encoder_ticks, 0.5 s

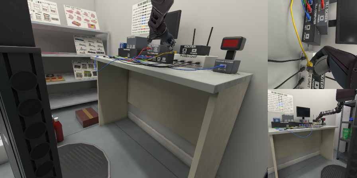R joints 29 49 -50 90 0 -56 21, 551 -345 939, 21 -64 -74, 95 30 1, 4, tips 13 28 104, 14 50 105, 5 38 53, -8 35 47, -18 35 43. Torso joints 814. Base. Camera -226 -570 939, 81 50 -31, 55 -84 6
2381,2602,1483,3075,2052,1415,2288,4,13,28,104,14,50,105,5,38,53,-8,35,47,-18,35,43,814,0,0,2048

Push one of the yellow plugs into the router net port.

2392,2784,1423,3107,2216,1722,2126,0,15,40,99,15,37,100,5,38,53,-8,36,47,-18,35,43,814,0,0,2048
